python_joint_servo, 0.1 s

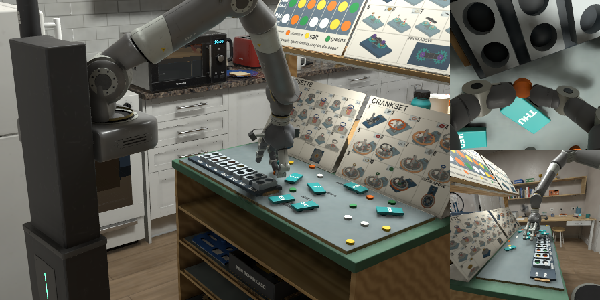R joints 40 53 31 103 -43 36 -61, 597 -116 56, 7 12 -99, 49 86 13, 14, tips 0 -22 158, 30 102 173, 0 15 160, -30 101 173. Torso joints 917. Base. Camera -692 -1242 702, 65 69 -32, 73 -69 0
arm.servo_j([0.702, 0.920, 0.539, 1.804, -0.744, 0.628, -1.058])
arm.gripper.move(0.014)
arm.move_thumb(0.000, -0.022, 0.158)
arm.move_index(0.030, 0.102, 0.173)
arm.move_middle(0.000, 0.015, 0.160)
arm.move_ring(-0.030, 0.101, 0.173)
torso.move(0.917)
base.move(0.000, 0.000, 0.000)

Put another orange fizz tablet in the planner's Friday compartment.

arm.servo_j([0.616, 0.877, 0.521, 1.893, -0.731, 0.555, -0.931])
arm.gripper.move(0.000)
arm.move_thumb(0.000, -0.018, 0.156)
arm.move_index(0.030, 0.100, 0.174)
arm.move_middle(0.000, 0.009, 0.157)
arm.move_ring(-0.030, 0.100, 0.174)
